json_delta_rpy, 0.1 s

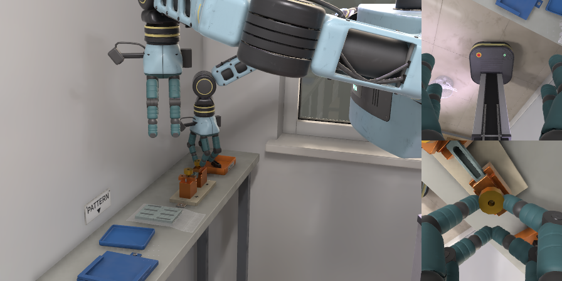R 375 -554 85, 0 0 -100, 48 -88 0, 18, tips 19 -17 130, 19 17 131, -19 6 126, -19 -5 126. L 484 1 360, 0 0 -100, 0 -100 0, 112, tips 19 66 131, 19 -66 131, -19 -66 131, -19 66 131. Base. Camera 478 938 618, -8 -95 -30, -100 8 1

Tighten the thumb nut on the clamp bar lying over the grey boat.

{"right": {"position": {"x": 0.5, "y": 4.3, "z": -0.1}, "rotation": {"roll": 0.0, "pitch": 0.0, "yaw": -12.6}, "grip": 0.03}}
